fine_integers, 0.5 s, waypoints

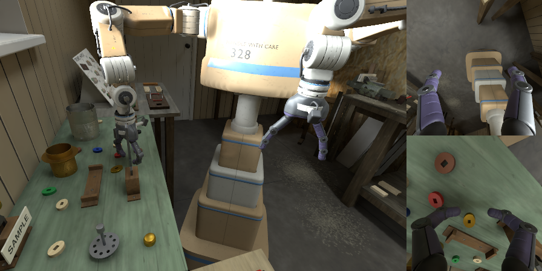R 368 -379 22, 2 -1 -100, 40 92 0, 46, tips 0 -32 130, 0 31 131. L 392 117 190, 0 0 -100, 0 -100 0, 126, tips 0 75 146, 0 -74 147. Base. Camera 875 -28 454, -86 -16 -48, -23 97 8
36795,-37909,2206,6394,30500,-66,4632,0,-3178,13029,0,3114,13072,39204,11720,18958,-31401,2,23,12610,0,7457,14601,0,-7408,14653,0,0,0

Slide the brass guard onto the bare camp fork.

40543,-40688,1230,6318,30137,-144,4659,0,-3186,13023,0,3124,13136,39212,11728,18947,-31411,0,14,12610,0,7458,14601,0,-7409,14653,0,-1,-2
